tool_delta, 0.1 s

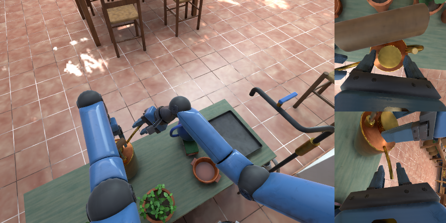R -125 669 378, -72 70 3, -64 -68 36, 34. L -220 673 293, 13 95 -28, -91 1 -42, 77. Camera 902, -1 82 57, 100 2 0

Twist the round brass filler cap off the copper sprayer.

R500500513500500500500 L499499506495500515500
